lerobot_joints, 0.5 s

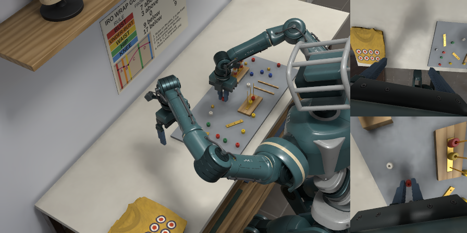R joints 112 15 -121 80 -63 71 -44, 519 -68 851, 1 0 -100, -99 -15 -1, 16. L joints -14 130 34 95 131 -99 26, 390 342 1087, 0 0 -100, 0 -100 0, 110. Torso joints 264. Base. Camera -439 1055 2289, 52 -46 -72, -73 -68 -10
{"right_j1.pos": 112.3, "right_j2.pos": 14.8, "right_j3.pos": -120.6, "right_j4.pos": 79.6, "right_j5.pos": -63.5, "right_j6.pos": 71.3, "right_j7.pos": -44.2, "right_grip.pos": 14, "left_j1.pos": -14.5, "left_j2.pos": 130.4, "left_j3.pos": 34.2, "left_j4.pos": 95.3, "left_j5.pos": 130.6, "left_j6.pos": -98.5, "left_j7.pos": 26.1, "left_grip.pos": 100, "t1.pos": 263.8, "forward.pos": 0.0, "left.pos": 0.0, "turn_left.pos": 0.0}

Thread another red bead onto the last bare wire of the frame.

{"right_j1.pos": 125.4, "right_j2.pos": 22.6, "right_j3.pos": -117.2, "right_j4.pos": 93.7, "right_j5.pos": -58.1, "right_j6.pos": 77.8, "right_j7.pos": -39.1, "right_grip.pos": 0, "left_j1.pos": -14.5, "left_j2.pos": 130.4, "left_j3.pos": 34.2, "left_j4.pos": 95.4, "left_j5.pos": 130.6, "left_j6.pos": -98.5, "left_j7.pos": 26.1, "left_grip.pos": 100, "t1.pos": 264.1, "forward.pos": -0.1, "left.pos": -0.1, "turn_left.pos": 0.0}
